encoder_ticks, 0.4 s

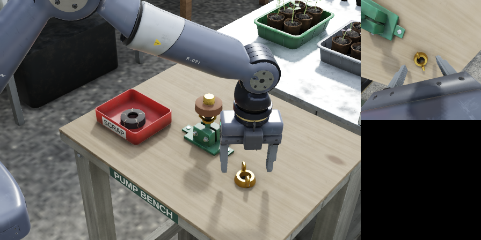R joints 33 52 63 1 64 -84, 532 -306 43, 1 0 -100, 77 -64 1, 78. Torso joints 457. Camera -41 -776 711, 52 61 -61, 76 -65 0
2425,2644,2766,2054,2776,1093,78,457

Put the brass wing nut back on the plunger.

2425,2670,2778,2054,2738,1093,64,457
